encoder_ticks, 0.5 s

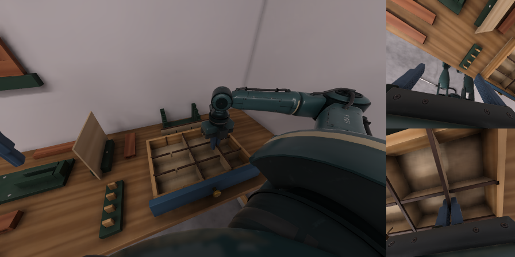R joints 76 86 -77 127 88 -89 59, 329 -355 57, 0 0 -100, -31 -95 0, 5. L joints 120 40 -89 105 -62 103 -111, 387 149 271, 0 0 -100, 0 -100 0, 110. Torso joints 321. Base. Camera 96 -54 441, 61 -49 -62, -63 -78 0
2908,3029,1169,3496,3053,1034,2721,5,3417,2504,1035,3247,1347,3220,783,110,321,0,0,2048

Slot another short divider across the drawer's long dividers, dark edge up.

2883,3027,1153,3493,3027,1065,2720,0,3417,2503,1035,3246,1347,3220,783,110,321,0,0,2048
